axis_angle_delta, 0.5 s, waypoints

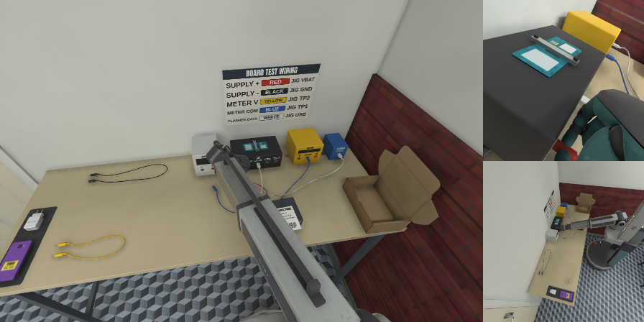R 767 180 36, 26 8 -96, 28 -96 0, 0, tips 18 38 104, 19 57 103, 7 32 70, -8 29 64, -17 31 56. Base. Head 0 46. Camera 33 171 849, 69 0 -72, 0 -100 0

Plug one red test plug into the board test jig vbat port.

position: -0.2 0.0 -0.1; rotation: 0.00 0.48 0.88 0.5; thumb: 0.3 2.1 -1.7; index: 0.5 -1.9 -1.4; middle: 0.0 0.0 0.0; ring: 0.0 0.0 0.0; little: 0.1 0.0 0.1
base: 0.0 -0.1 0.0
head: -0.1 0.0
